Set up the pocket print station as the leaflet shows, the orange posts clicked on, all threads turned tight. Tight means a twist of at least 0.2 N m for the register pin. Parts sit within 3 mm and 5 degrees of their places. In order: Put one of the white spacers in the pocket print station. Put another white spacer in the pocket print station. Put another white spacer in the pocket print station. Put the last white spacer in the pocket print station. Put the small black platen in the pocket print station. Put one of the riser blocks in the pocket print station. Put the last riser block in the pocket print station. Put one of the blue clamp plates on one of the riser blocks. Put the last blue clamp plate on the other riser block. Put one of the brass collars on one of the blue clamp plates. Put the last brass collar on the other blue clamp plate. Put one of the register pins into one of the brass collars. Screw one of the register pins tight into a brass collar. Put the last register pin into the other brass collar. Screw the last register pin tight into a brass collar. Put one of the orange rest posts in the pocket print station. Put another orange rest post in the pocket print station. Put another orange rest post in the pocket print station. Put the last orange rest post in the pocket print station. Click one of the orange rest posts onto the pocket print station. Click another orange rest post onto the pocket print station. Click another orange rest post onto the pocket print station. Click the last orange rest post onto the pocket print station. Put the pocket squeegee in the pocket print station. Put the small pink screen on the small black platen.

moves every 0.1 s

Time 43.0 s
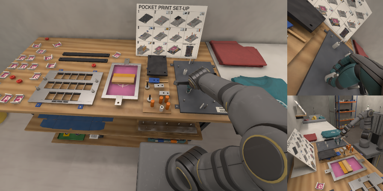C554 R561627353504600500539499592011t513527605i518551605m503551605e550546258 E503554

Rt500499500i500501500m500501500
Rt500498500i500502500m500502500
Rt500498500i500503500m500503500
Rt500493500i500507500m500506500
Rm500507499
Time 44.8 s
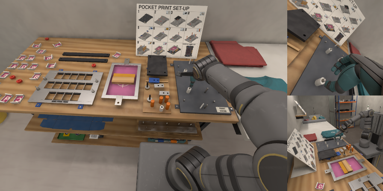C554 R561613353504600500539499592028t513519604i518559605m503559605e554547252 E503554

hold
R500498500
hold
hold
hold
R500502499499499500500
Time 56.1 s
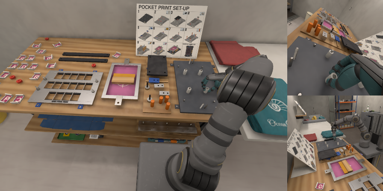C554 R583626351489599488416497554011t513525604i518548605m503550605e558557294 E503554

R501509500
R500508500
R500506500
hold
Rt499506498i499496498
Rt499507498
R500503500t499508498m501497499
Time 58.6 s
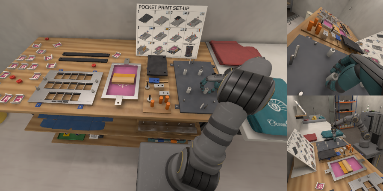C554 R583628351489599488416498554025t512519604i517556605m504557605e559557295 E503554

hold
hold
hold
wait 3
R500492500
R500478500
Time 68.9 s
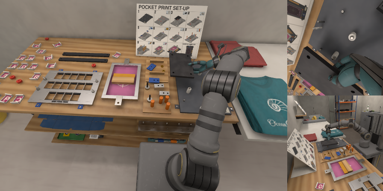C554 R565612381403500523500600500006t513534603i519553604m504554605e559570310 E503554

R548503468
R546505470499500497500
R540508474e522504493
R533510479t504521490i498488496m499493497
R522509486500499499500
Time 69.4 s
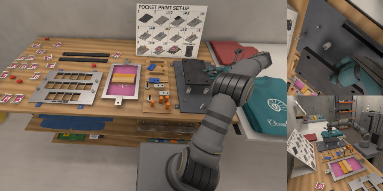C554 R582614370403504523504600499006t513534603i518553604m504554605e566571307 E503554

hold
hold
R501501499500500500500
hold
Ri501486495m501495498
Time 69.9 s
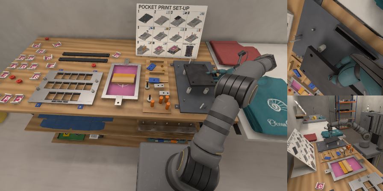C554 R585615368403505522505600499006t515534603i516554604m503553604e568572307 E503554

R500501500
R500505500500500501500
R500509499501501502500
R500512499501501503500
R499514499501501504500
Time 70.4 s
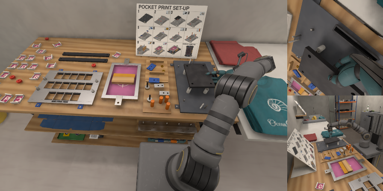C554 R585617368403504523503600500006t515534604i519553604m504553604e569572307 E503554

R499514500501501504500
R500514500501501504500
R500510500
hold
hold
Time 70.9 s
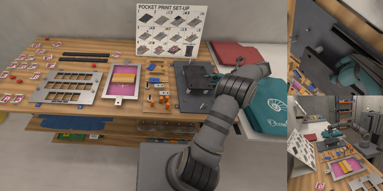C554 R585621368403499524499600501006t515534604i519553604m504553604e570574308 E503554

Rt501521489i499487496
hold
hold
R500502499500501500500
R500503499
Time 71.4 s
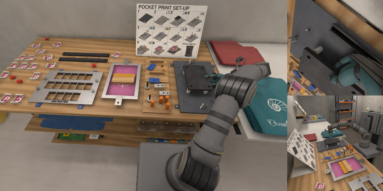C554 R585621368403499524499600501006t514535603i519553604m504554604e570574308 E503554

hold
hold
hold
hold
R500501500498500494500t501511496i499493498m500497499
R500501500497500488500t501500500i500499500m500499500
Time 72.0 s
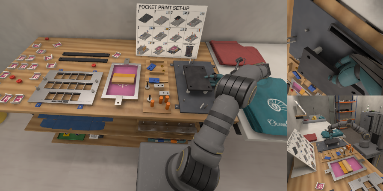C554 R585622367403500525500600500007t514534603i519553605m504554604e569574308 E503554

R499501500495500482500t500499500i500501500m500501500
R499502500494500478500t500499500i500502500m500502500
R499502500493500476500t500499500i500502500m500503500
R499501500494500475500t500498500i500502500m500503500
R502500499494500477500t500496500i500503500m500504500
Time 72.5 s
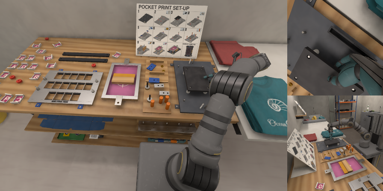C554 R585623367407528524527596493013t514532604i519557605m504558604e561568307 E503554

R506499498495500480500m500502500
R512497497496500484500t500494500m500500501
R516494496497500487500t499493500i499500500m500498500
R519484496t499494500i499499500m500498500
R520477495t499495500i499498500
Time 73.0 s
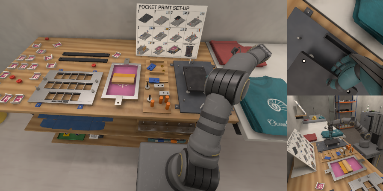C554 R589621366415548522547588488022t513524604i518559605m504559605e557565305 E503554

R516479496m500498500
hold
hold
Rm500501500
R500500500m500501500
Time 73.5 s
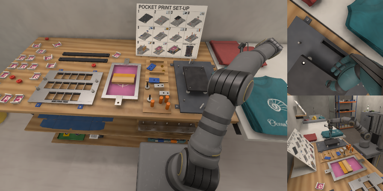C554 R593616365416550522548587488024t513521604i518557605m504558605e559565305 E503554

hold
R499498500500500499500t500496500i500504500m500504500
R492487498500500497500t500490500i500510500m500509500
R482474496501500492500t500485500i500515500m500514500
R459472490501499483500t500484500i500516500m500515500
R437478484501497474500
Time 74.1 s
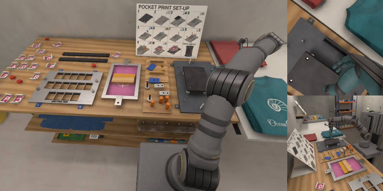C554 R589610364420555522554583488050t512508604i518571605m504571605e554560301 E503554

R419487478500495465500t500494500i500505500
R411495476498493460500
R408498476496492457500
R407500479494492455500
R406500480493493456500
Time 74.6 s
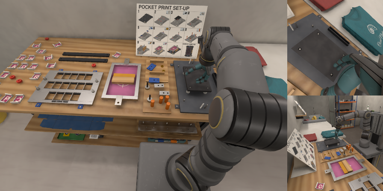C554 R557608355454588514588547491061t512502604i518576605m503576605e543546272 E503554

R409503481491494458500
R422519483491496465500
R438536486491497473500
R461546491494499483500
R479546495
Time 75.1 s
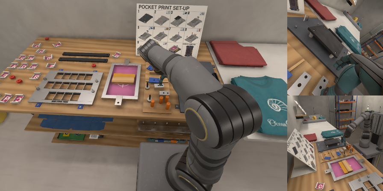C554 R530616349497600502600503494061t512502604i518576605m503576605e531548276 E503554

R492533497
R498519499
hold
hold
hold
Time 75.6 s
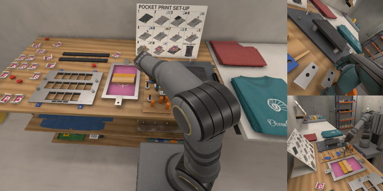C554 R528624348500600500600500493061t512502604i518576605m503576605e528550278 E503554

hold
R501507500500499500500e495501500
R502513499
R502517499
R501517499500499500500
R501512500
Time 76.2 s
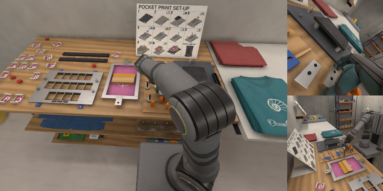C554 R529628348500600500600500494061t512502604i518576605m503576605e526550279 E503554

hold
hold
hold
hold
Rt500505500i500496500m500497500
Rt500507500i500494500m500495500
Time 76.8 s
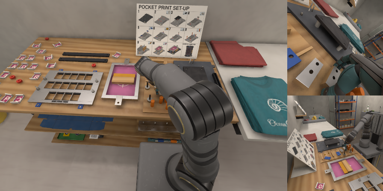C554 R529630348500600500600500495060t512503604i518576605m503576605e526550279 E503554

Rt500507500i500494500m500495500
Rt500506500i500494500m500495500
Rt500500501i500494500m500495500
Ri500499500m500495500
Rt500505500i500498500m499500500
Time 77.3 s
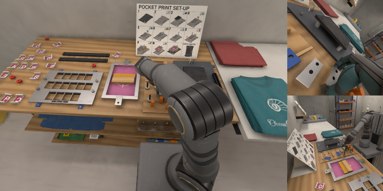C554 R529630348500600500600500495050t512506605i518569605m504569605e526550279 E503554

Rt501514499i500495500m500499500
Rt501520497i500491499m500498499
Ri500489499m501495499
Ri500488499m500494499
Ri499487499m500493499
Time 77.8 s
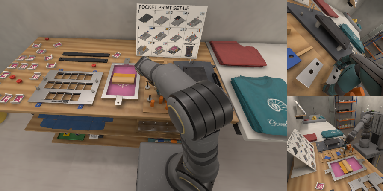C554 R529630348500600500600500495047t512510604i518569605m504570605e526550279 E503554

hold
Rt502517498
hold
hold
R500485500
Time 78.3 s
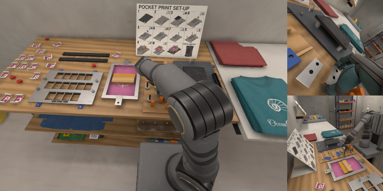C554 R529630348500600500600500495047t513510604i517569605m503569605e526550279 E503554

R502467499
R511449495
R524442490
R545455480
R564473472
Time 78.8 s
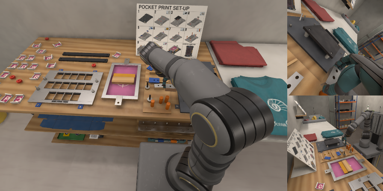C554 R537612344500600501600500495047t513509604i517569605m503569605e535547273 E503554

R577489466
R582498463500501500500t500518497m500495499
R580501464
R573505466e545510459
R555514475e531508471
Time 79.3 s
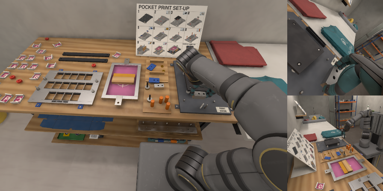C554 R566611331499600501600501494047t512510604i517569605m503570605e555547256 E503554

R535523484
R518522492
hold
hold
hold
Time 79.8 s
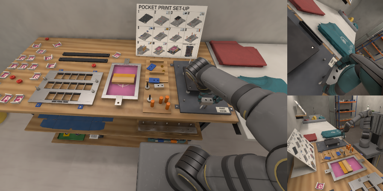C554 R572616328500600501600500494047t512510604i517569605m503570605e560548252 E503554

R500502500
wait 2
R501501500501500499500
R501502500502499499500
R501503500
R501505500
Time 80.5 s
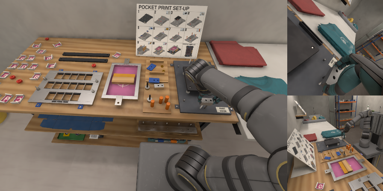C554 R573617328501600502600500495047t512510604i517569605m503570605e560549252 E503554

R500507501
R500508501
R500509501
R500509500
R500509500
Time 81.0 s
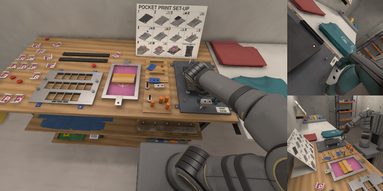C554 R573620328501600502600499495047t512510604i517569605m503570605e559548253 E503554

R500508500
R501508500
R501508500
R501509500
R500509500
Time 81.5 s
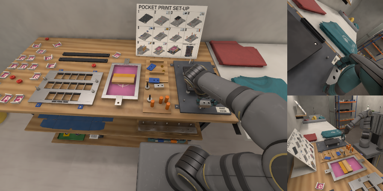C554 R573623328501600503600500495047t512510604i517569605m503570605e558548254 E503554

R500509500
R500509500
R500509501
R500508501
R500508500
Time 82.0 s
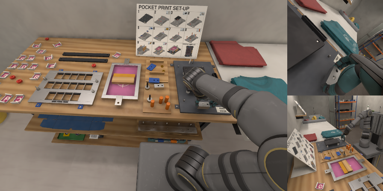C554 R573626328501600502600499495047t512510604i517569605m503570605e557548255 E503554

R500508500
R500509500
R500509500
R500509500
R500508500
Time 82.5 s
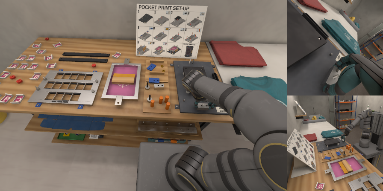C554 R573629328501600502600499495047t512510604i517569605m503570605e556547256 E503554

R501506501
hold
R500501500
hold
R500501500
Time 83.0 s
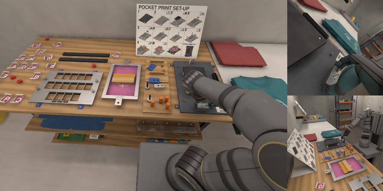C554 R573629328501600503600499495047t512510604i517569605m503569605e555547257 E503554

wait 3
Rt501512499i500493499m500497500
Rt500503500i500498500m500499500
Rt500499500i500501500m500501500
Rt500499500i500501500m500501500
Rt500498500i500502500m500502500
Rt500498500i500502500m500503500
Rt500493500i500506500m500506500
Rt501495500i500505500m500504500
hold
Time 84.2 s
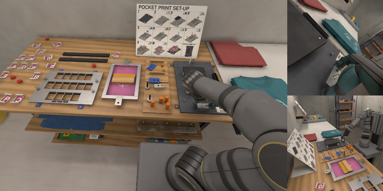C554 R573629328501600503600500495061t512502604i517576605m503576605e555547256 E503554

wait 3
R501496500
R501481500
R496465503
R483455511503500500500
R466455522505499500500
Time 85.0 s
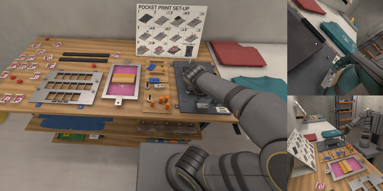C554 R572621329501600503600500495061t513502604i517576605m503576605e558548254 E503554

R448468533509498500500
R435483541512497500500
R427494545514496500500
R423500547516496500500
R422501548516496501500
